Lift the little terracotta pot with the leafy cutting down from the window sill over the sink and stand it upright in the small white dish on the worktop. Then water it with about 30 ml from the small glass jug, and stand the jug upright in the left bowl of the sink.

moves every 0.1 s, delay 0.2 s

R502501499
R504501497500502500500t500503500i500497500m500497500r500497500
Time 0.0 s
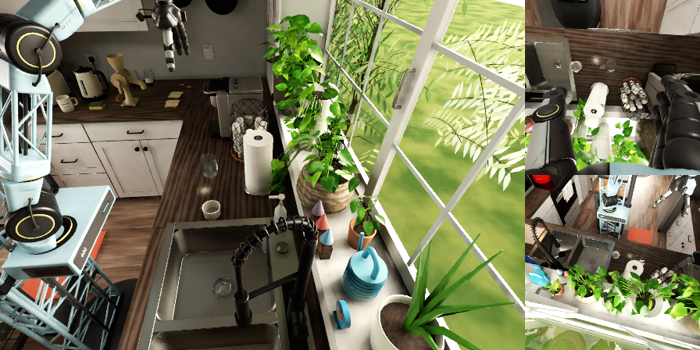C541 R416584518501600500492500600152t500408676i530590678m500590678r470590678e361549425

R508503493501504499500t500507500i500493500m500493500r500493500
R515506486502509499500t500510500i500490500m500490500r500490500
R521508478503513498500t500510499i500490499m500490499r500490499
R528510471504518497500t500509499i500490499m500490499r500490499
R533511465505522497500t500507500i500490500m500490500r500490500
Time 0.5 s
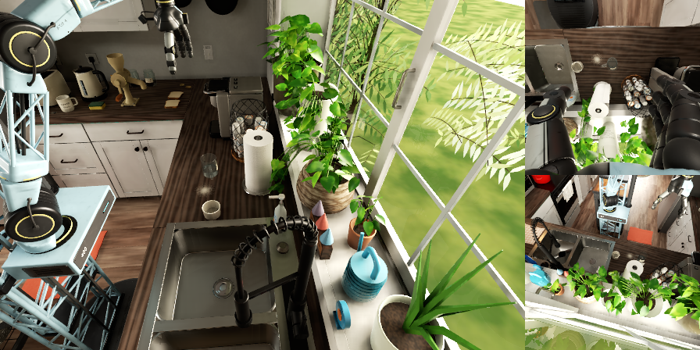C541 R420585514502600502502498600141t500416677i530581679m500581679r470581679e360548422

R536513462505524496500t500507500i500490500m500490500r500490500
R538514462505525496500t500507500i500489500m500489500r500489500
R537514463505525496500t500507500i500489500m500489500r500489500
R537514462505525496500t500508499i500489500m500489500r500489500
R538514461505525496500t500508499i500495500m500495500r500495500
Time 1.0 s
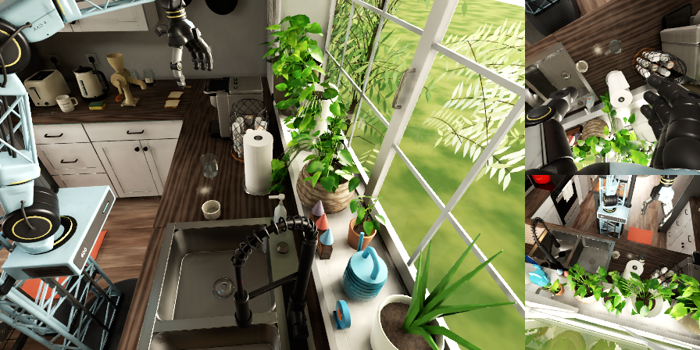C541 R438592495511599508541488590114t500427676i530565678m500565678r470565678e355544412

R538514462505525496500t500509499i500496500m500496500r500496500
R538514462504525495500t500509500
R537514462504525495500t500501501i500496500m500496500r500496500
R537514462505524496500t500510501i500491500m500491500r500491500
R537513462505524496500t500501500i500499500m500499500r500499500
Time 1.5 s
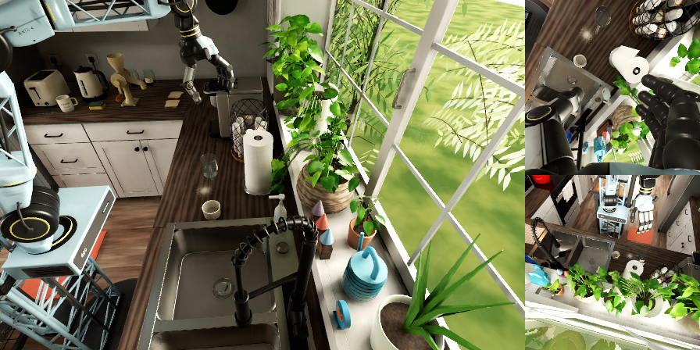C541 R457598475522597509576477561094t500439676i530556678m500556678r470556678e352542405

R538513462506524496500t500502499i500501500m500501500r500501500
R537513462506523496500t500500499i500504500m500504500r500504500
R536512461507522497500
R537511460507521497500t500501500
R537510459508521497500
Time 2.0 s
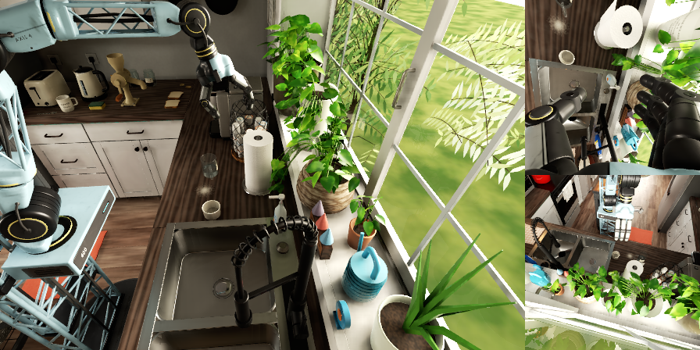C541 R476605455531595508592468520089t500442676i530554678m500554678r470554678e354542402

R536510459508520497500
R535509459509519497500
R536508459510519497500
R536508458510518498500
R536508458510518498500
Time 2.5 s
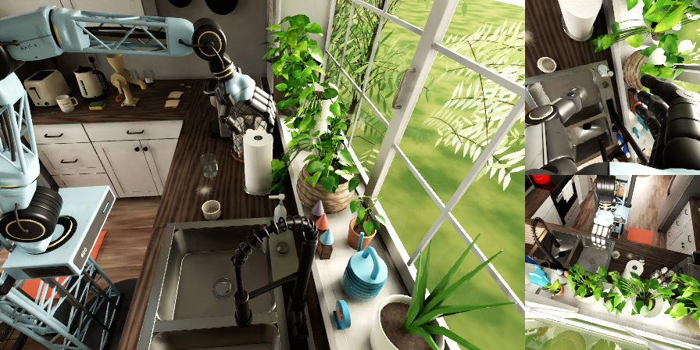C541 R494609433539592510591464480089t500442676i530555678m500555678r470555678e360544400

R536508458509518497500
R535509458509518497500
R535508458510518497500
R536508457510519498500
R536508458510519498500
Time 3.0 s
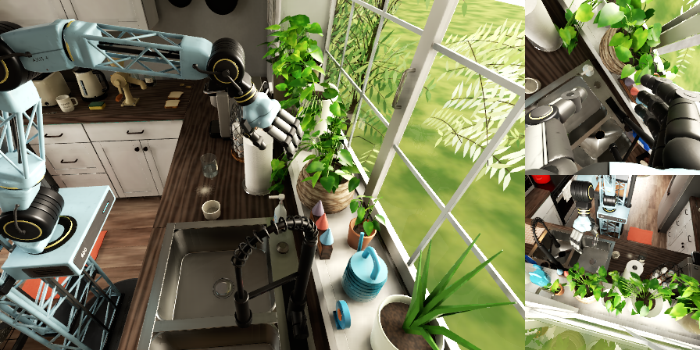C541 R512613411546588512577467445089t500443676i530555678m500555678r470555678e370547397

R536509459510518497500
R535509458510518497500
R535508457510518497500
R535509460509518497500
R535511463509518498500
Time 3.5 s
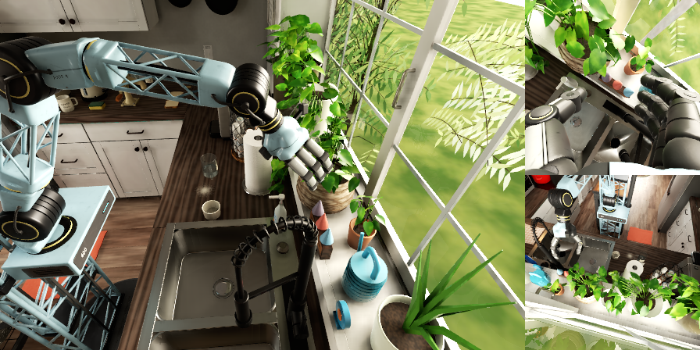C541 R530616388553584512553479418089t500443676i530555678m500555678r470555678e383553393

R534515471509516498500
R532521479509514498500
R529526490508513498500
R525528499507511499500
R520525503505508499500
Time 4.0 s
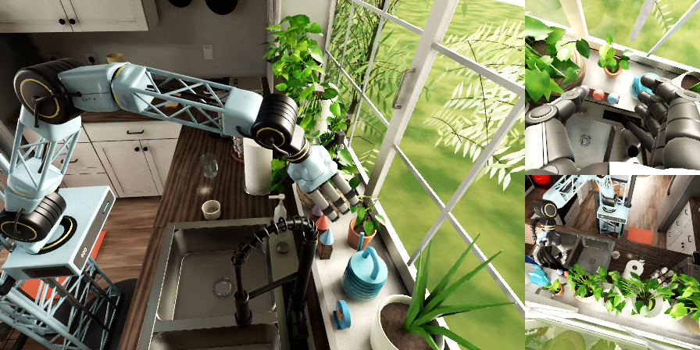C541 R547624373558581510526493404089t500443676i530555678m500555678r470555678e398562388

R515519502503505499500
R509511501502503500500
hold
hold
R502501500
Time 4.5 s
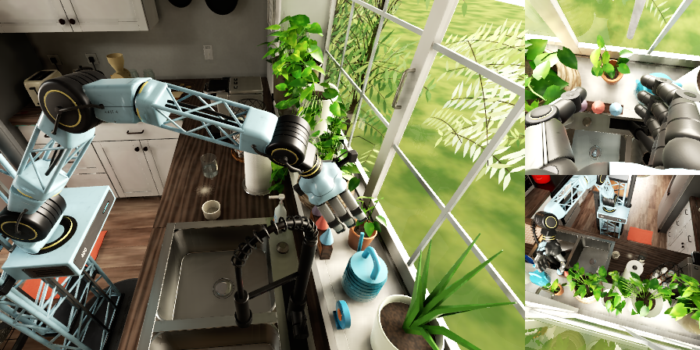C541 R554633373559580509515500401089t500443676i530555678m500555678r470555678e406569389

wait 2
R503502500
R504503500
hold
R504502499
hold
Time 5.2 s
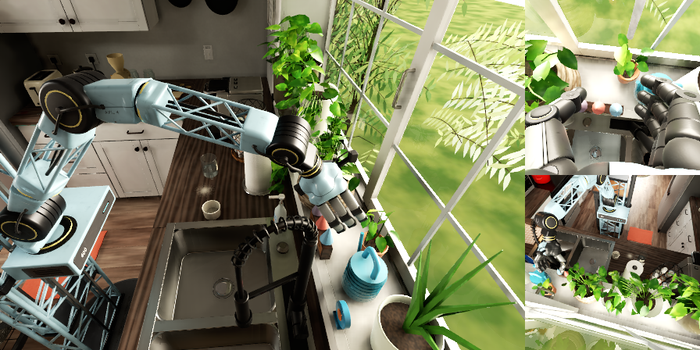C541 R555633373559580509515500401089t500443676i530555678m500555678r470555678e406569389

hold
R502502500
R502500500
R502493500e481476503
R502485500e481467503
R502478501e481461501
R502474500e481461500
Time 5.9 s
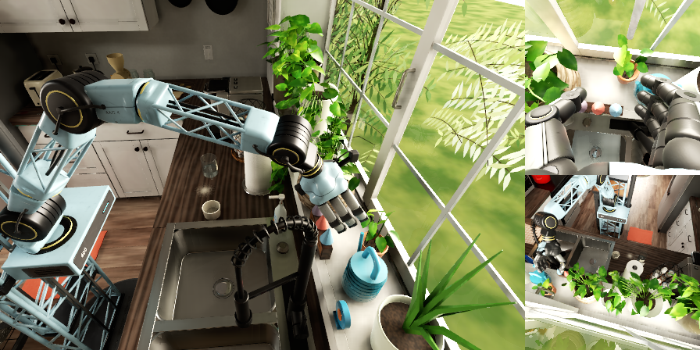C541 R555632373559580509515500401089t500443676i530555678m500555678r470555678e406568389

R503475499e481462500
R503478500500500500500e481462501
R503480500e481462501
R503480500e481461500
R502479499e480461500
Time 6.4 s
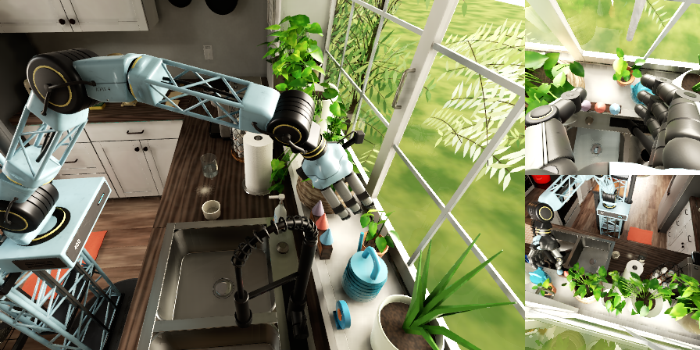C541 R555619373559580509515500401089t500443676i530555678m500555678r470555678e406556389

R502482499e480461500
R502488500e481465500
hold
hold
hold
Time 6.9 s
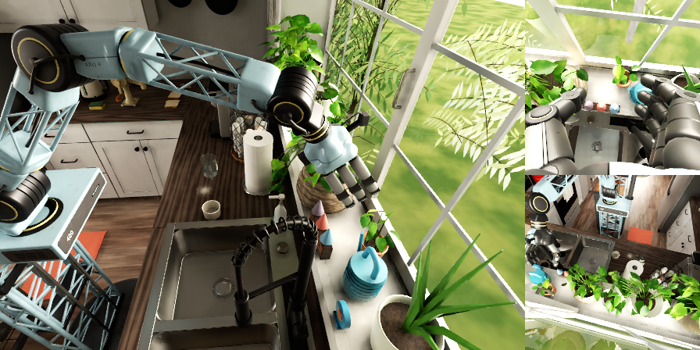C541 R555608373559580509515500401089t500443676i530555678m500555678r470555678e407545389

hold
hold
R503502499497495500500t500498500i500502500m500502500r500502500
R504503498493490499500t500494500i500506500m500506500r500506500
R505504496489482499500t500491500i500509500m500509500r500509500
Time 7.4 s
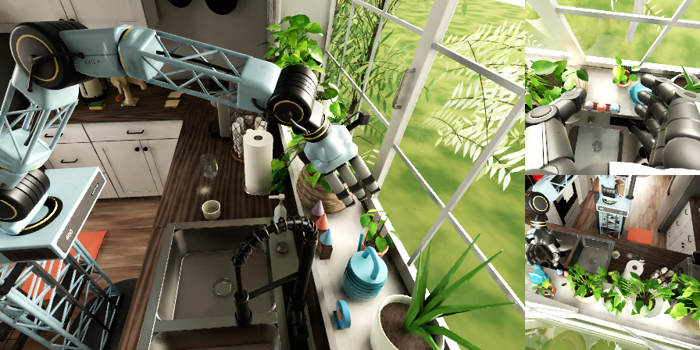C541 R555608373559580509515500401089t500443676i530555678m500555678r470555678e407545389

R505504494485475499500
R506506492481468498500
R507506492478464498500
R506506492477463498500
R506506493477463498500
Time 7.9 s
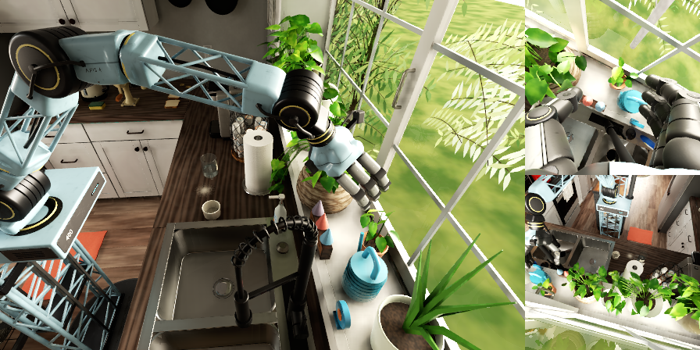C541 R556610371557581512549478416106t500434676i530564678m500564678r470564678e409547384

R506506492478463498500
R507507492478463498500
R507508492478462497500
R507508493478462497500
R507508493479462497500
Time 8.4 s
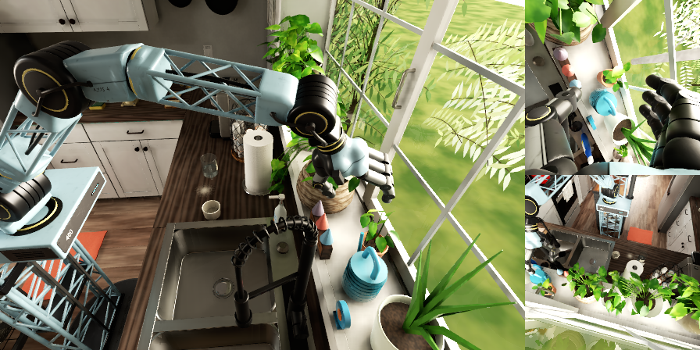C541 R558613367551585513585452481107t500434676i530564678m500564678r470564678e414552376

R507508494479462497500
R507510493480462497500
R508510494480462497500
R508511493480462497500
R508511494480462497500
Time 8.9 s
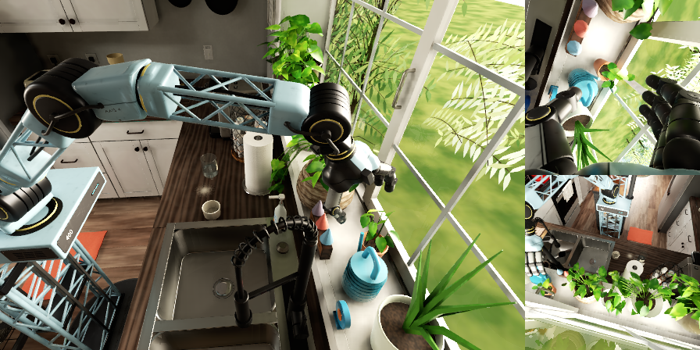C541 R560617364546588513568455558107t500434676i530564678m500564678r470564678e418559369

R508511494481462497500
R508511494481461497500
R509512494481462497500
R509513495482464497500
R510515497484468498500
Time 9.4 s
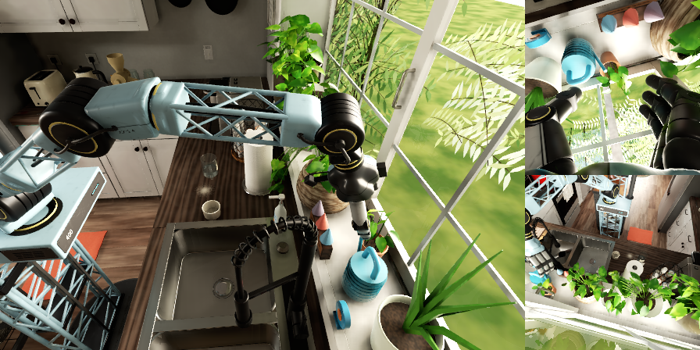C541 R562622361542590511508484598107t500434676i530564678m500564678r470564678e423567364

R511517497486473498500
R513523498491482498500
R515526499495491499500
R514523501
R512518502500499500500
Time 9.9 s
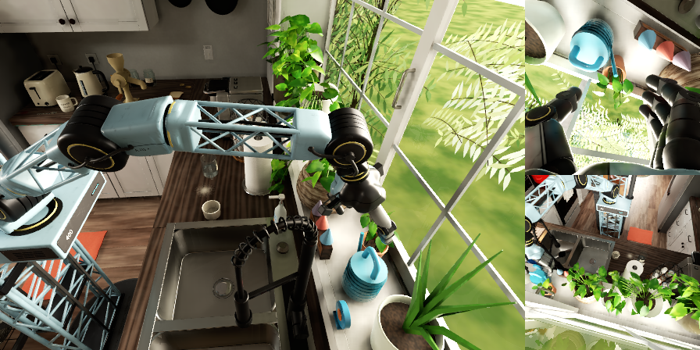C541 R565631359540591508456511589107t500434676i530564678m500564678r470564678e428574362

R508510501
hold
hold
R504501500
R505503500
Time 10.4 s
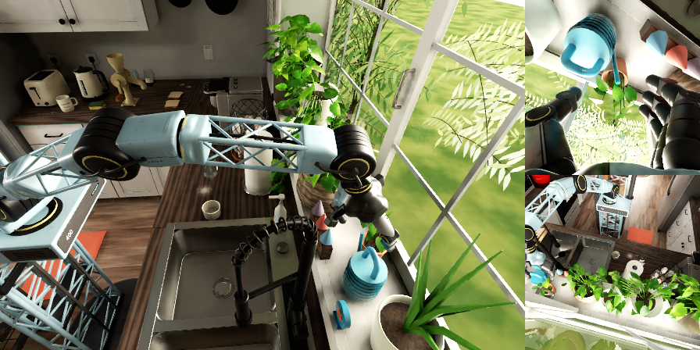C541 R569638360540591508453512588107t500434676i530564678m500564678r470564678e431580362

R507509501
R510516502500499500500
R513524503500499499500
R514529504501499499500
R514528504
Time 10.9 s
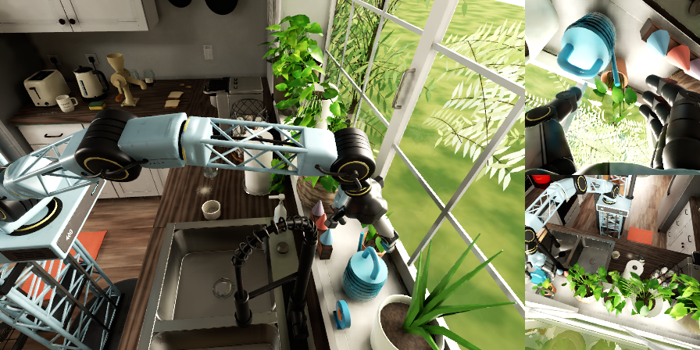C541 R570641360540591509453512587107t500434676i530564678m500564678r470564678e432582362

R514526504
R514525505
R514523504
R513519503
R512518503
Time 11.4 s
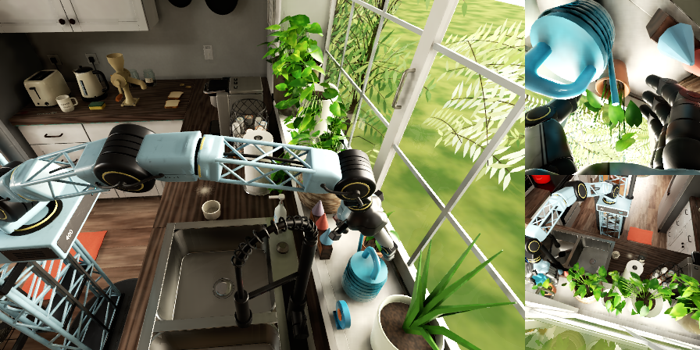C541 R575655363540591510452512587107t500434676i530564678m500564678r470564678e436591363

R511515503
R510514503
R510512502500500499500
R510511501
R508508500
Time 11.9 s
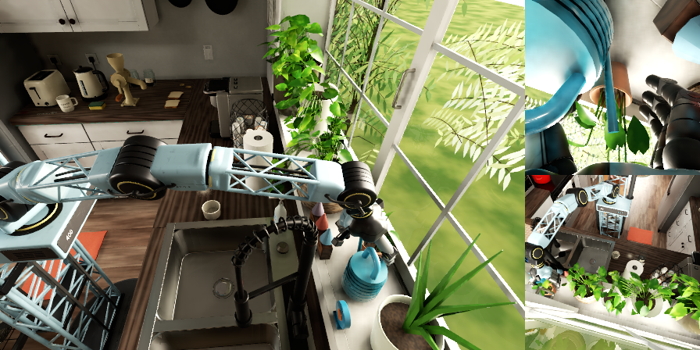C541 R578663365541591510452512587107t500434676i530564678m500564678r470564678e440598365

hold
R506504499r500501500
hold
Rt500505500i500498500m500498500r500499500
R506505499t500506500i500495500m500495500r500499500
R505507499t500505500i500495500m500495500
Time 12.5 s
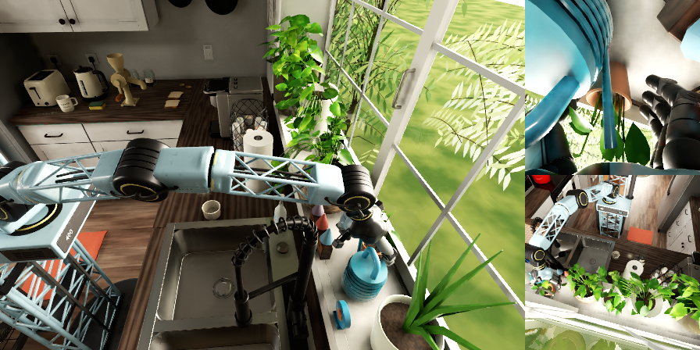C541 R579666365542590510452513587107t500434676i530564678m500564678r470565678e440600365

Ri500495500m500495500
Rt500497500i500495500m500495500
Ri500495500m500495500
Ri500495500m500495500
Ri500495500m500495500
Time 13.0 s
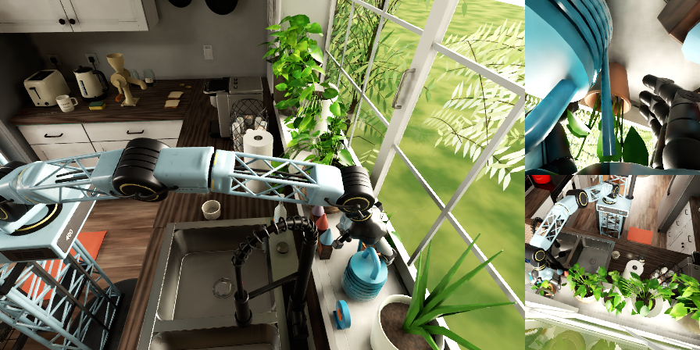C541 R579667365542590509452513587097t500438676i530558678m500558678r470564678e440600365

Ri500495500m500495500
Ri500495500m500495500
Ri500495500m500495500
Ri500495500m500495500
Ri500495500m500495500
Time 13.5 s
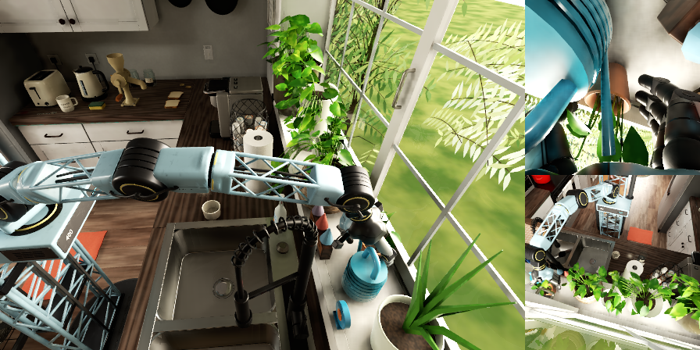C541 R579667366542590509452513587092t500435676i530551678m500551678r470564678e440600365

Ri500495500m500495500
Ri500495500m500495500
Ri500495500m500495500
Ri500495500m500495500
Ri500495500m500495500
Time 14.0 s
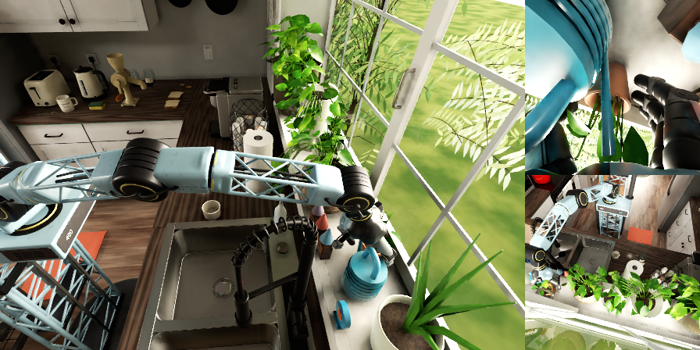C541 R579667366542590509452513587085t500435676i530543678m500543678r470564678e440600365

Ri500495500m500495500
Ri500495500m500501500
R506503498i500495500m500501500
Ri500495500
Ri500495500
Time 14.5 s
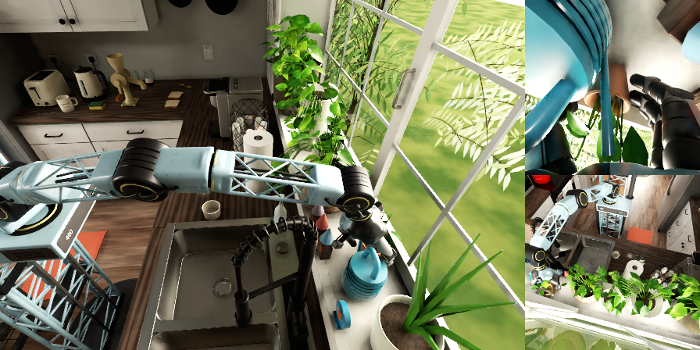C541 R579667366542590510452513587081t500435676i530536678m500540678r470564678e440600365

Ri500495500
Ri500495500
Ri500495500
Ri500495500
Ri500495500
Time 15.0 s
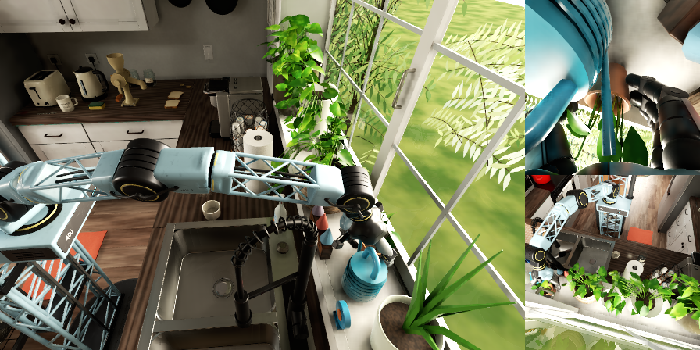C541 R579667365542590510452513587083t500435676i530529678m500541678r470564678e440600365

Ri500495500
Rt500509500i500499499m500498499r500497500
Rt500517500i500496498m500494499r500493500
Rt500524499i500492497m500490498r500489500
Rt500521499i500490497m500489498r500490500
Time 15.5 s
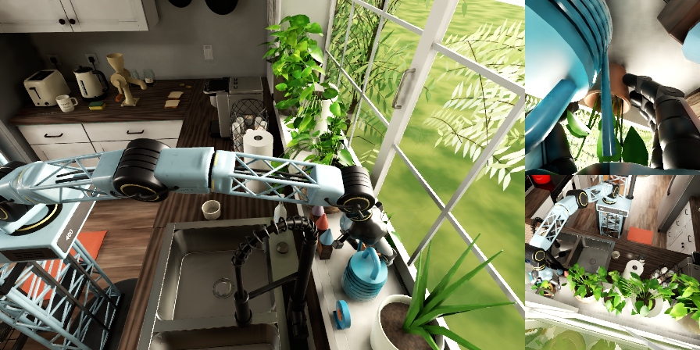C541 R579667365542590510452513587079t500438676i530525678m500540678r470562678e440600365

Rt500516499i500490497m500488498r500494501
Ri500490497m500488498r500498501
Rr500501501
hold
R506501500
R506495499r500499500
R506488499
R506479499
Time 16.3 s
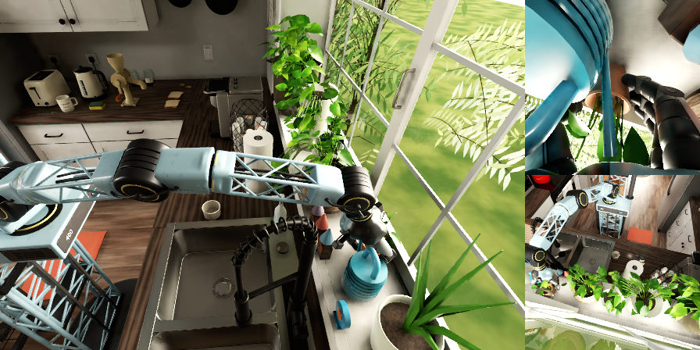C541 R579667365541591509452513587070t500445675i530523677m500538678r470555679e440600366

R506475500
R506471502
R506469504
R506465505
R504463506
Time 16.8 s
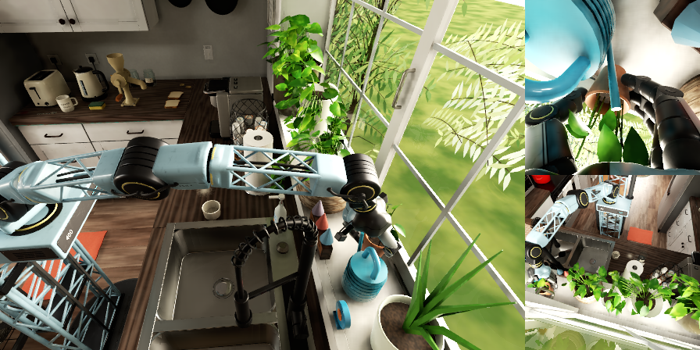C541 R580657366541591510452513587070t500445675i530522677m500538678r470554679e440599367

R500464507
R494465508
R485466508
R478468508
R477472508i500493498
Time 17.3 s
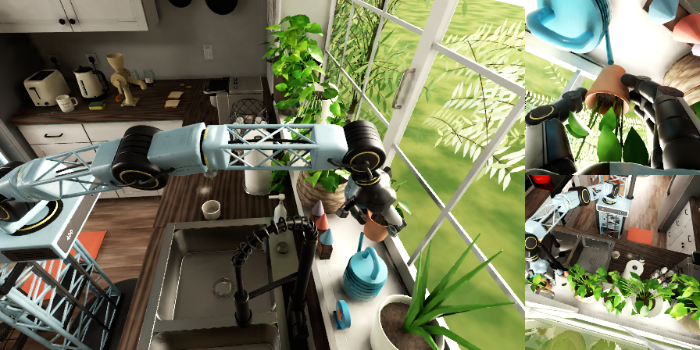C541 R577638369542590510452513587070t500445675i530522677m500538678r470554679e438592370

R481477508
R487484505
R493489503
R498494501
hold
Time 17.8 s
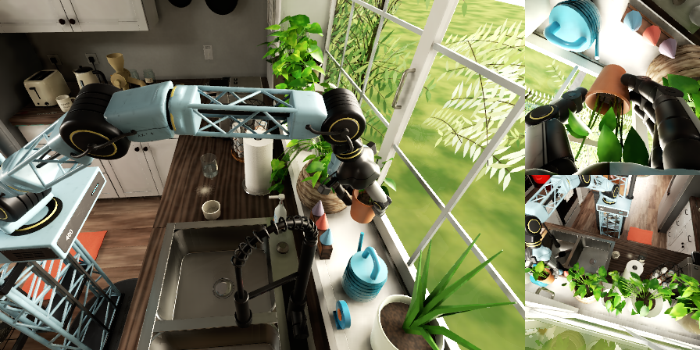C541 R565625373542590509453513587069t500445675i530522677m500538678r470554679e426569368

hold
hold
R497500500500502500500
R489499501500504500500
R478498502500508500500
